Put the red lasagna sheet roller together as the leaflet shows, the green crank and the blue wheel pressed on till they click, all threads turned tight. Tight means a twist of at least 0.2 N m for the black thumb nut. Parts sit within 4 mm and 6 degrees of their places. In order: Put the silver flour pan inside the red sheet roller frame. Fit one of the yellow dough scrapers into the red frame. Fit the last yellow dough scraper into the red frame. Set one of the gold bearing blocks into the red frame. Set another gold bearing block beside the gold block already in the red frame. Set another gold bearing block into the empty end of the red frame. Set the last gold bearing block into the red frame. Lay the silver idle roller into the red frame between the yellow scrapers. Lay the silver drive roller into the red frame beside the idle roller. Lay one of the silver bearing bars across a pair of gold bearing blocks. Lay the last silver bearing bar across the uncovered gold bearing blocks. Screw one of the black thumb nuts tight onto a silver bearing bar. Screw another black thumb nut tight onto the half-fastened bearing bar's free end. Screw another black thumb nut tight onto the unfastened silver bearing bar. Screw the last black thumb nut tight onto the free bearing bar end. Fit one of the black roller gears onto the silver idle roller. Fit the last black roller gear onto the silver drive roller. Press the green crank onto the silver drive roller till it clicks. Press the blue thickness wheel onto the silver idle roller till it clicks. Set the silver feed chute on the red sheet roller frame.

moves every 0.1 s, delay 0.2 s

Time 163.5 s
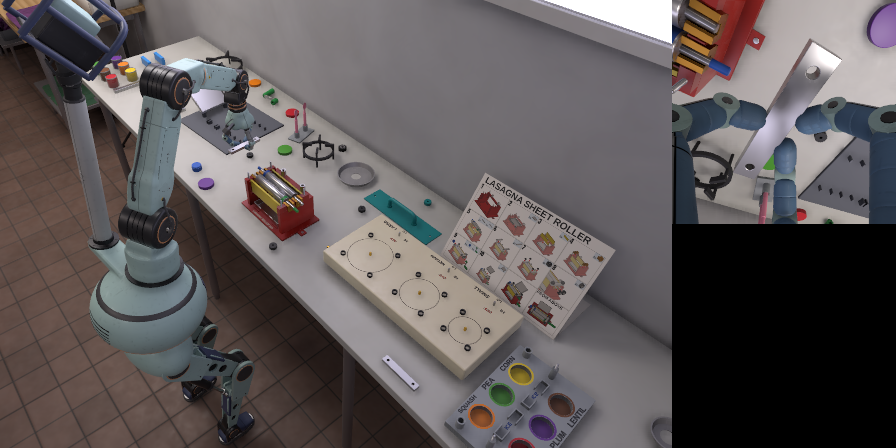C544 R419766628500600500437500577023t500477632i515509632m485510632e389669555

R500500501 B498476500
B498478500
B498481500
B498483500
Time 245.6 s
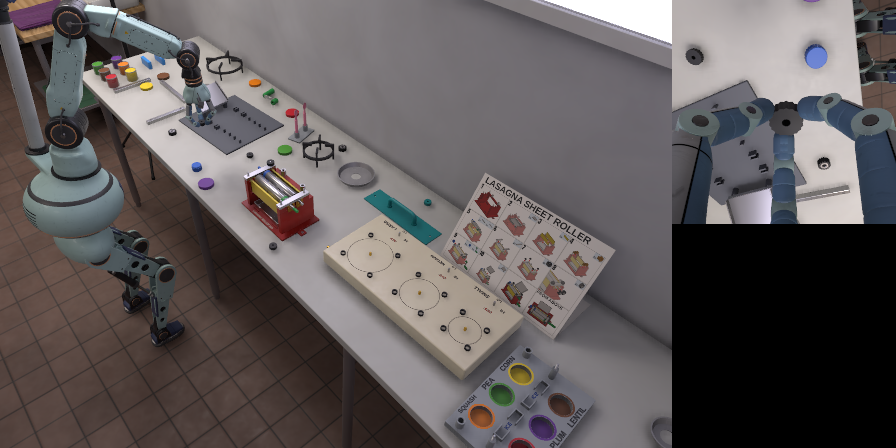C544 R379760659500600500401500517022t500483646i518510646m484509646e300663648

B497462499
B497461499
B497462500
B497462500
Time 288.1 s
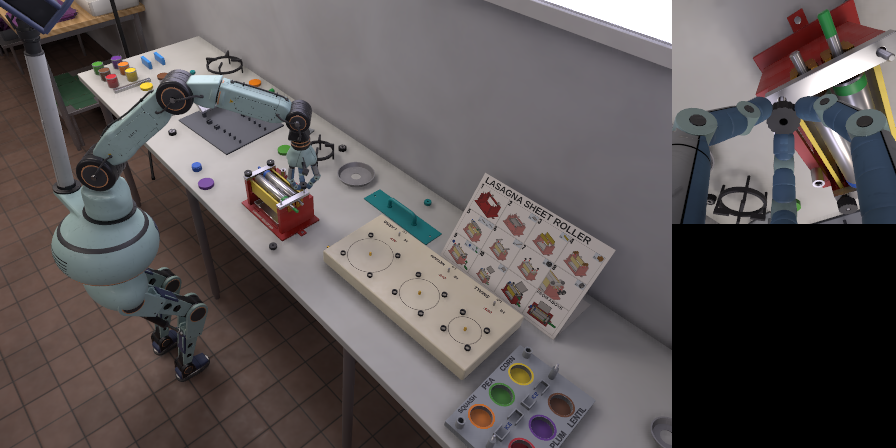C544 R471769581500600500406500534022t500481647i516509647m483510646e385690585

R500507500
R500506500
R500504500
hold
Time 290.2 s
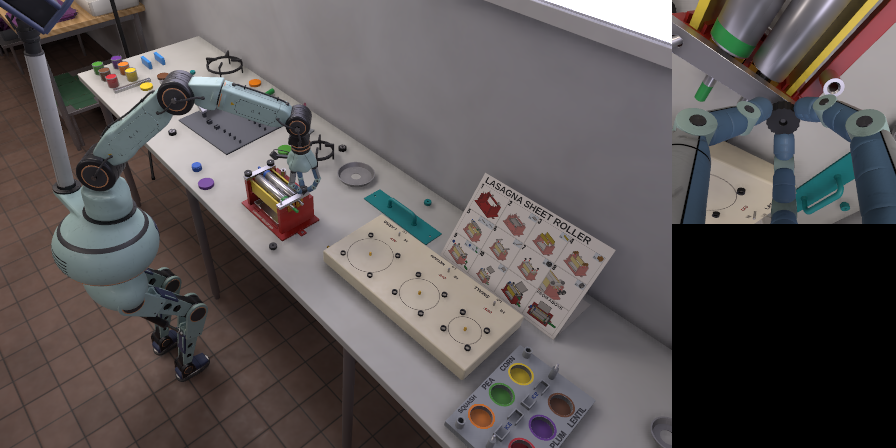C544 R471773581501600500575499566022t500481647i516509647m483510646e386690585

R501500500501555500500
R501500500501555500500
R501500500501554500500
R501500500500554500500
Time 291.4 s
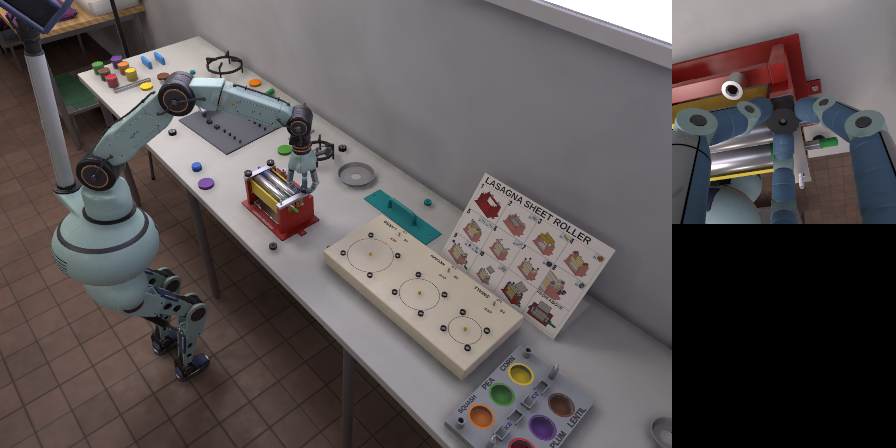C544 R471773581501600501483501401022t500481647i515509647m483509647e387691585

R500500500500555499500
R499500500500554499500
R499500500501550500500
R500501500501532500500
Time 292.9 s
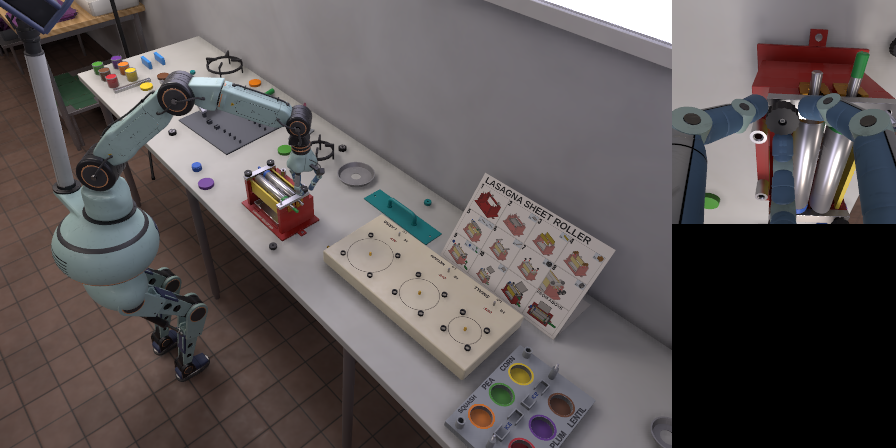C544 R471773581501600500402501480030t500476647i519512647m479511647e386691585

R500500500500497500500i501500499
R500500501500478500500
R500501501500457500500
R500501501499447500500
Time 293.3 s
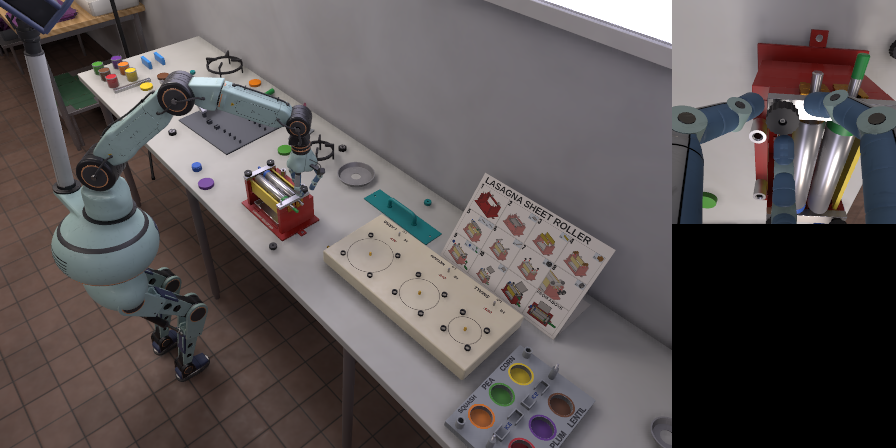C544 R471773581501600500404501474037t500474647i523513647m477513647e386691585

R500500500499446500500
R500499500500447500500
R500500500500446500500
R500500500499446500500
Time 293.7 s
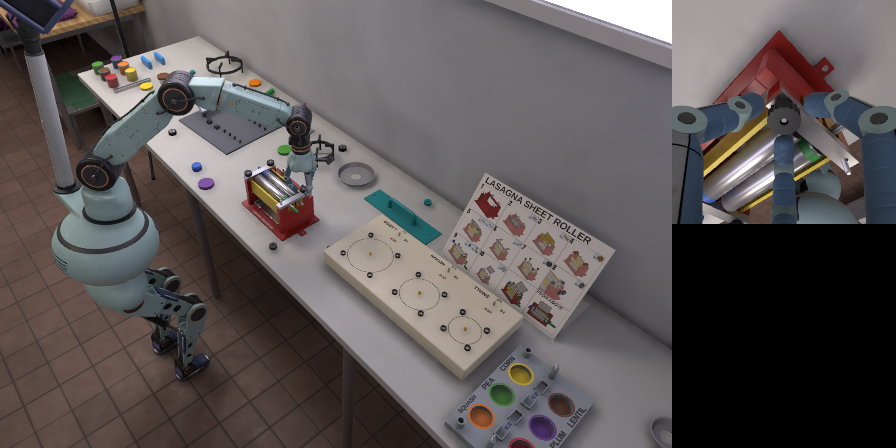C544 R471773581501600500450501413037t500474647i523513646m477513647e386691585

R500500500499446500500
R500500500500446500500
R500500500500447500500
R500500500499446500500
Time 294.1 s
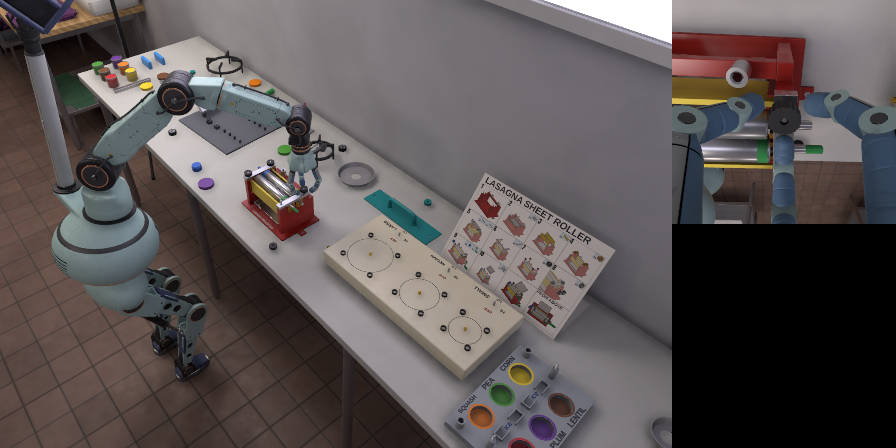C544 R471773581501600500530500405037t500474647i523513646m477513647e386690585

R500500500499446500500
R500500500499446501500
R500500500499445501500
R501500500500446500500
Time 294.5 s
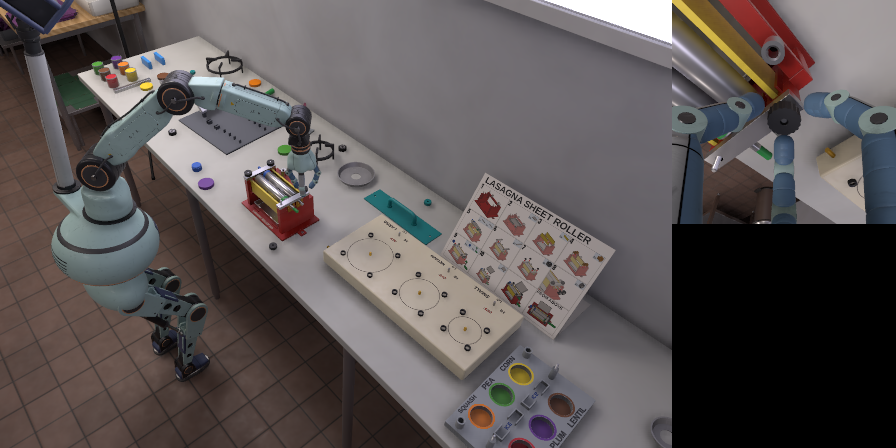C544 R471773581501600500590499457037t500474647i523513646m477513647e386690585

R500500500500446500500
R500500500499447500500
R500500500499446500500
R500500500500446500500
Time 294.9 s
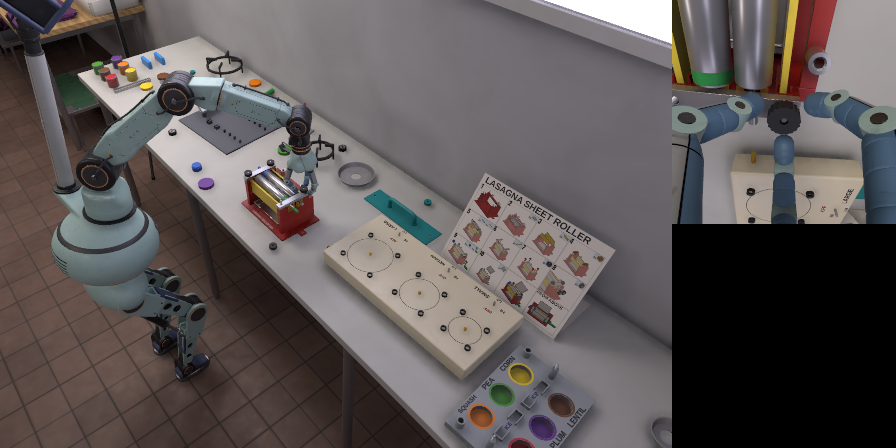C544 R471773581501600501593499536037t500474647i523513646m477513647e386691585

R500500500500447500500
R500500500499447500500
R500500500499445500500
R500500500499446500500
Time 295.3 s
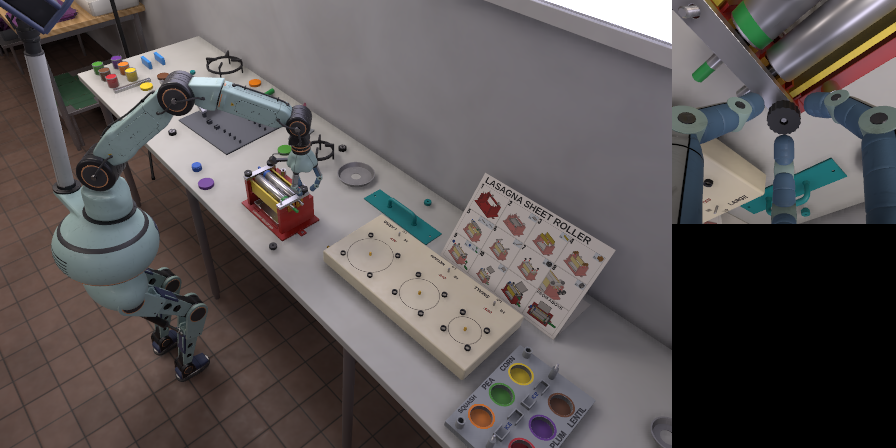C544 R471773581501600501537499593037t500474647i523513646m477513647e386691585

R500500500499446500500
R500500500499446500500
R500500500500450500500
R500500500500469500500
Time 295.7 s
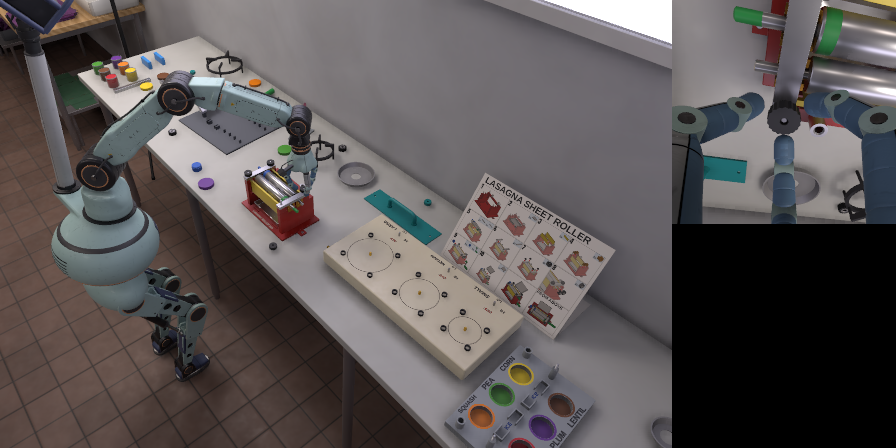C544 R471773581501600500457500590037t500474647i523513646m477513647e386691585

R500500500500489500500
hold
hold
Rt500506499i496498500m505497499
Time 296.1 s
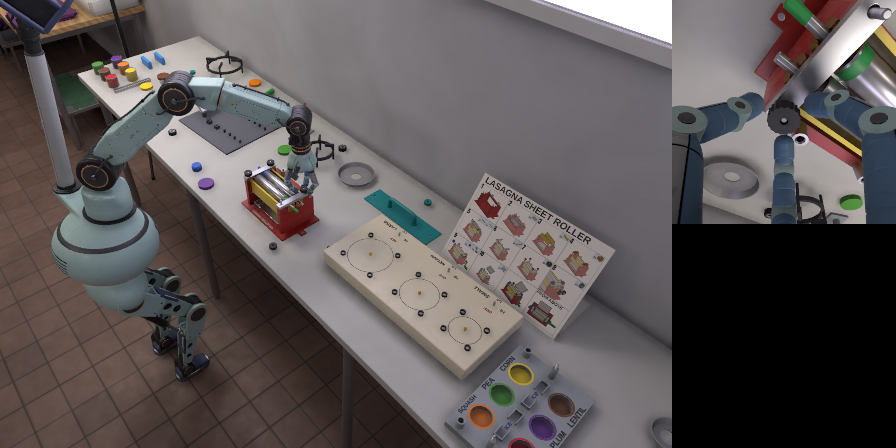C544 R471773581501600501427500568037t500474647i523513646m477513647e386691585

hold
Rt500506500i496498500m505497500
Rt500504500i496498500m504498500
Rt500499500i496498500m504498500
Rt500499500i496498500m505497500
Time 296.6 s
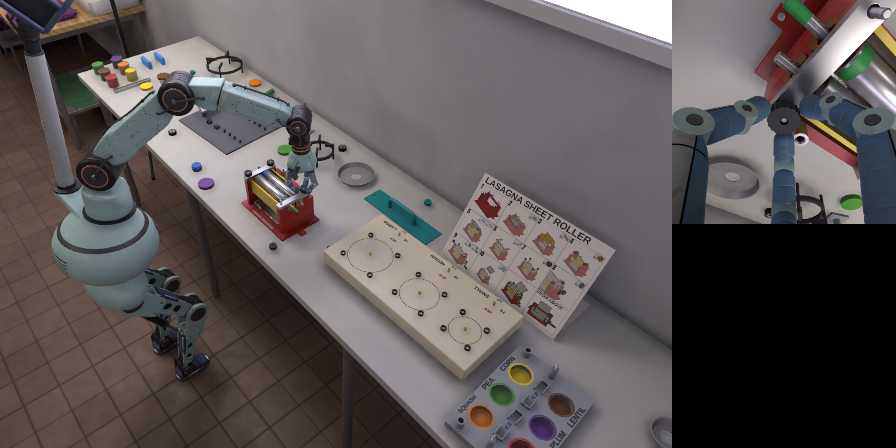C544 R471773581501600501427500568026t500480647i519511646m482510647e386691585

Rt500503499i498499499m503498499
Rt500508497i493496496m508495495
Rt500511496i488493494m512493493
hold
R500500500500503500500
R500500500500522500500i489493494m512493494
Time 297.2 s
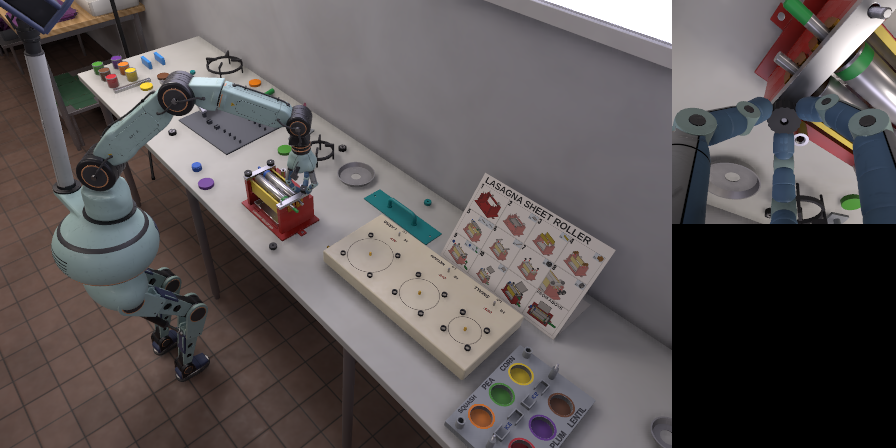C544 R471774581501600501427500568022t500481646i516510646m484509646e386691585

R500501501500543500500t500510496
R500501501500553500500
R500500501501554500500t500511495i486494493m513492493
R500500501501554500500i486495493
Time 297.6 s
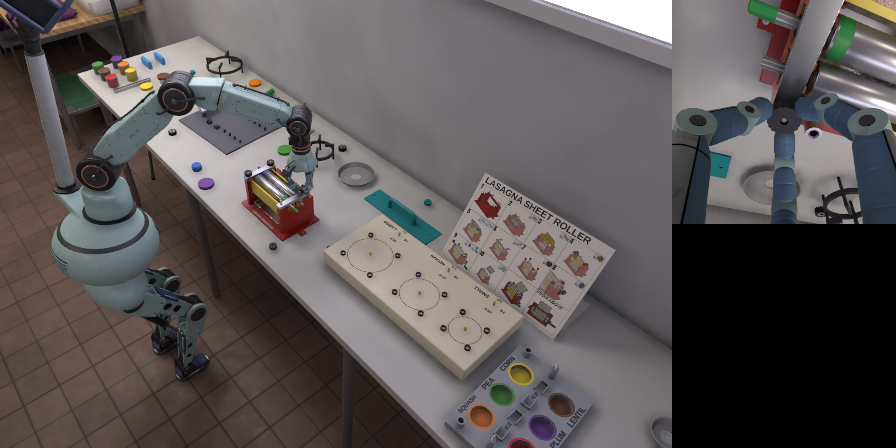C544 R471774581501600500462500593021t500481647i517509646m485509646e386691585

R500500500501554500500
R500500500501554500500
R501500501501554500500
R501500501501554500500
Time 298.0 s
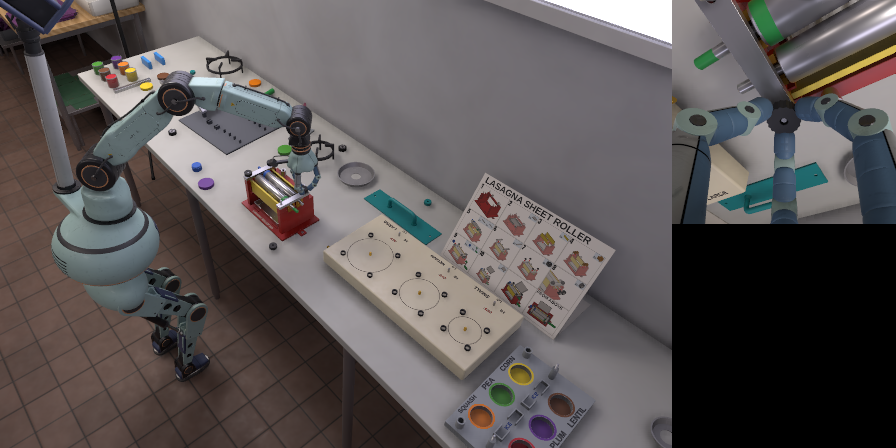C544 R471774581501600501542499591021t500481646i516509646m485509646e386691585

R501500500501554500500
R501501500500555500500
R501501500500555500500
R501500500501553500500
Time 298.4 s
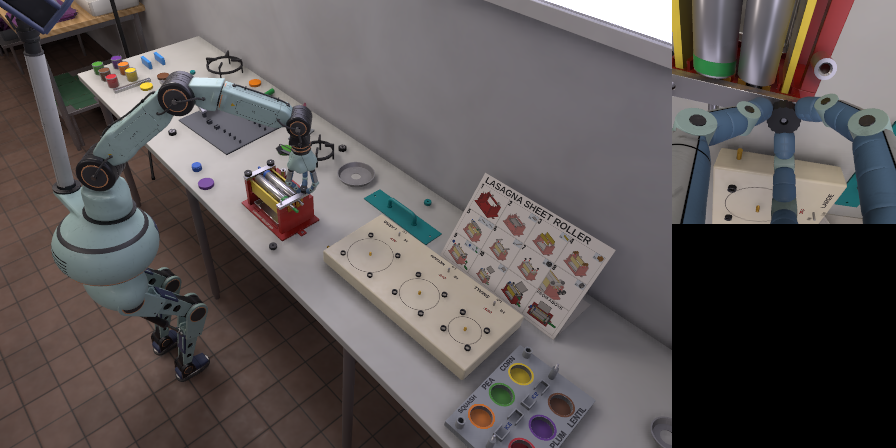C544 R471774581501600501595499530021t500481646i516509646m485509646e386691585

R501500500501553500500
R501501500500554499500
R501500500500554499500i486496494m512492493
R501500499501554500500
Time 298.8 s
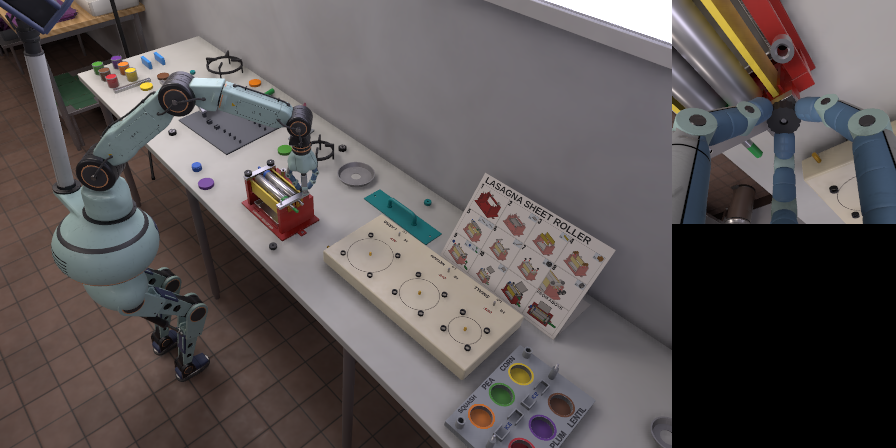C544 R471774581500600500588500452021t500481646i516509646m485509646e387691585

R501501499501555500500
R500501499500554499500
R500500499500555499500
R500500499500555500500
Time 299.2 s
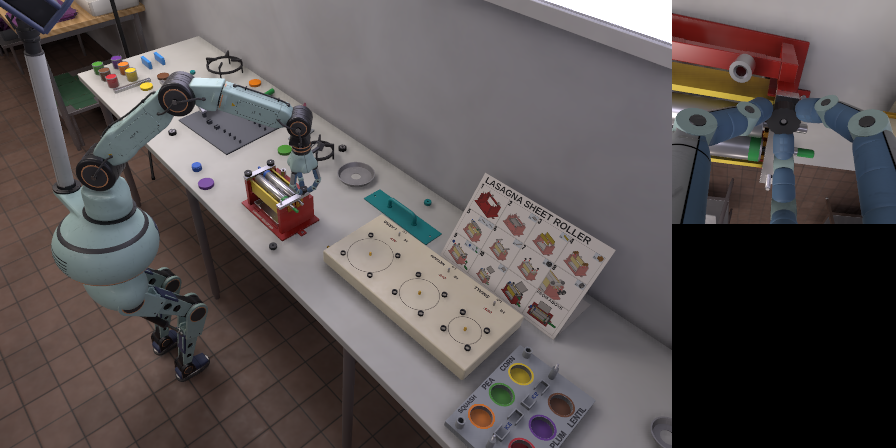C544 R471774581501600501525500403021t500481646i516510646m484509646e387691585

R500501499501554500500
R500501499501554500500
R499500499500554500500
R499500500500554500500
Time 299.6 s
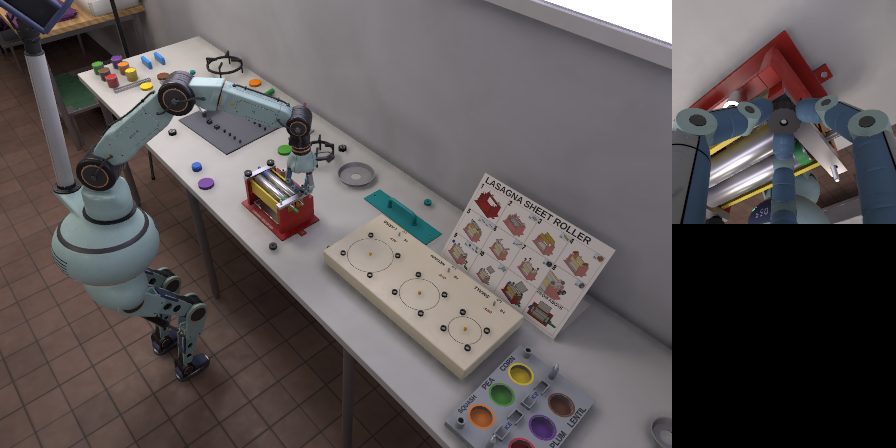C544 R471774581501600501445501416021t500481646i516510646m484509646e386691585

R499501500500551500500t500512495i488494494m514493494
R499501500500531500500
R499500500500512500500
hold
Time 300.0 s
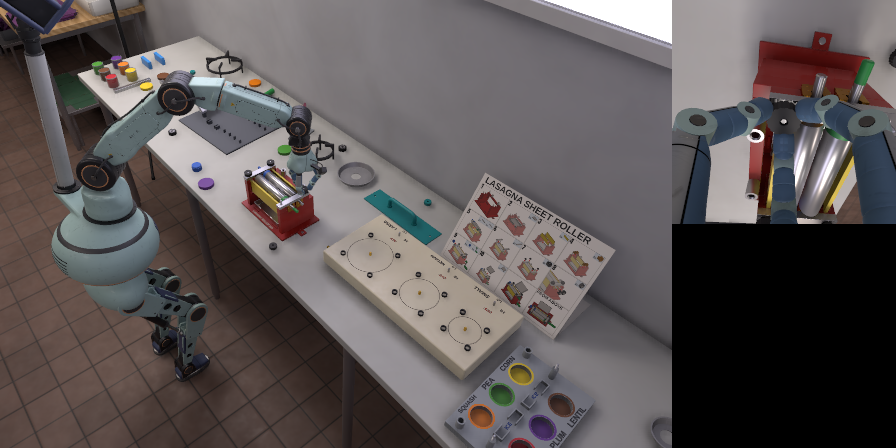C544 R471774581501600500403501476021t500482646i516510646m484509646e386691585

hold
Rt500509496i490497495m510494495
Rt500503499i496499499m503498499
Rt500499500i501500500m499501500
Rt500497500i503501500m497502500
R500501499t500495500i504503500m496503500
Rt500494500i505504500m494503500
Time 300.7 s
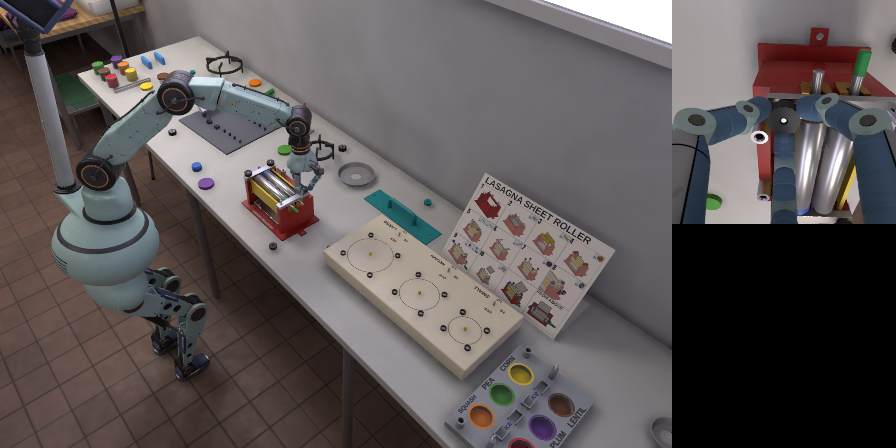C544 R471774581501600500402501481024t500480647i518510646m483510647e386690585

Rt500496500i503502500
Rm497501500
R500500501500496500500m499500500
R501500501500477500500
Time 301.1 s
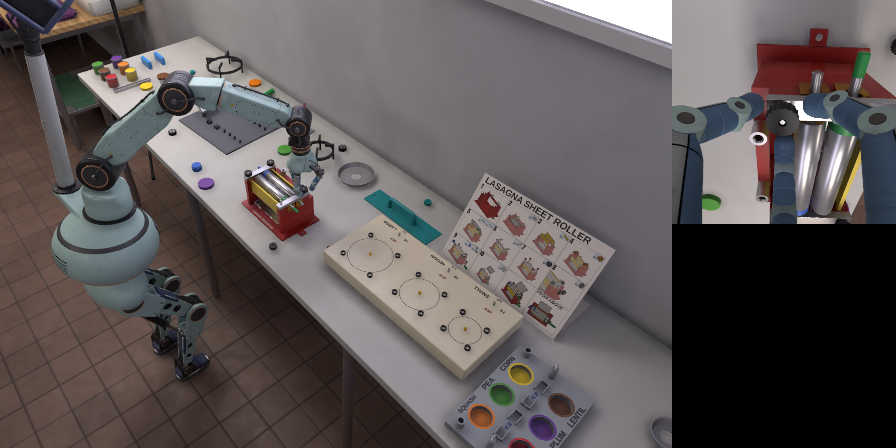C544 R471774581501600500402501481036t500474647i522513646m478513647e386691585

R501500500500457500500
R501500500499447500500
R500500500499446500500
R500500500499445500500
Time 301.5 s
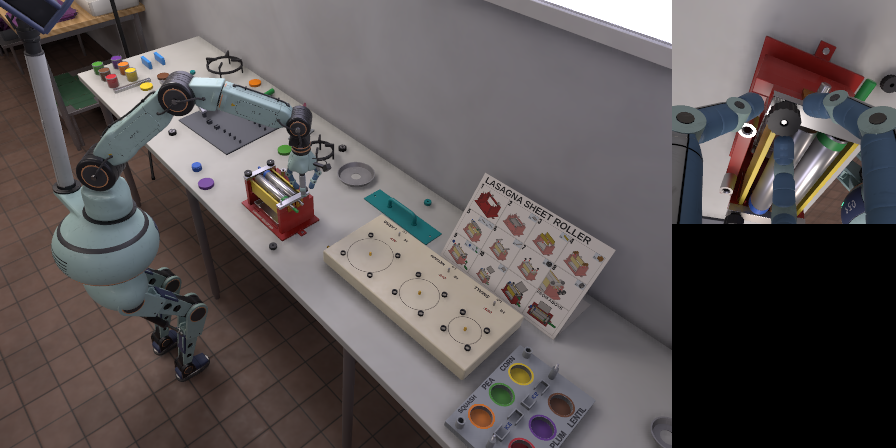C544 R471774581501600501419501441036t500474647i522513646m477513647e386691585

R500500500500446500500
R500500500500446500500
R500500500499446500500
R500500500499446500500
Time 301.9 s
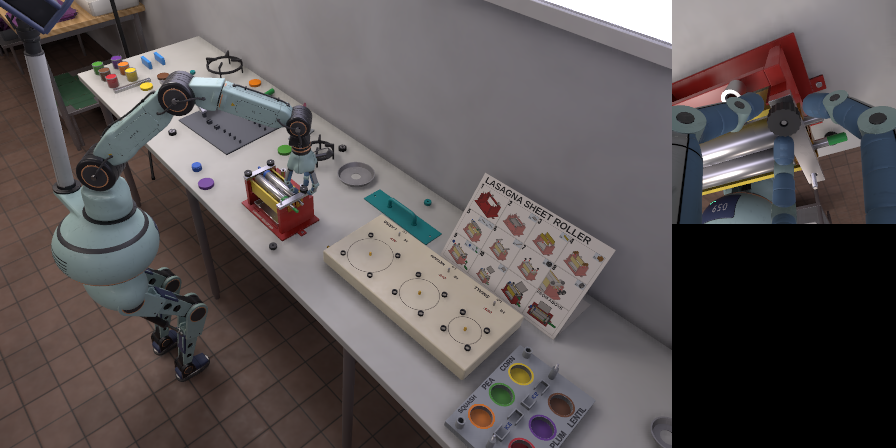C544 R471774581501600501489501401036t500474647i522513646m477513647e386691585

R500500500500446500500
R500500500500446501500
R500500500499445500500
R500500500499445500500
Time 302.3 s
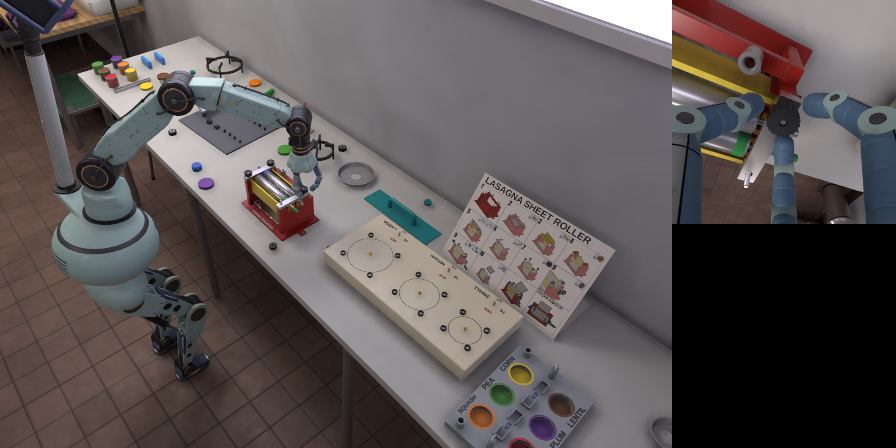C544 R471774581501600501565500424036t500474647i522512646m477513647e386691585

R500500500499446500500
R500500500500446500500
R500500500500446500500
R500500500499445500500
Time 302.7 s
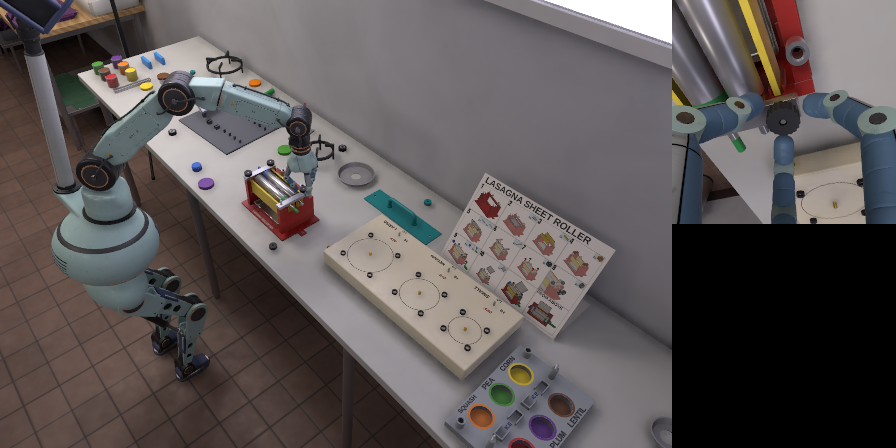C544 R471774581501600500600499496036t500474647i522512646m477513647e386691585

R500500500499445500500
R500500500499445500500
R500500500499447500500
R500500500499446500500
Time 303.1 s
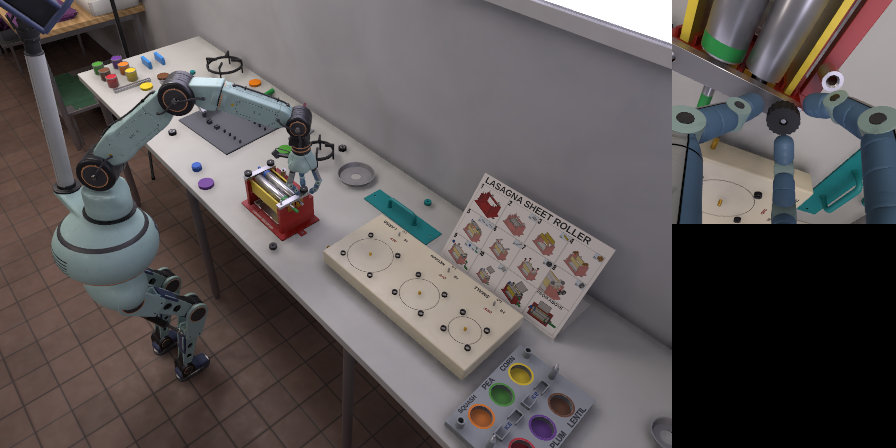C544 R471774581501600501570499571036t500474647i522512646m477513647e386691585

R500500500499446500500
R500500500499446501500
R500500500500446501500
R500500500500446500500
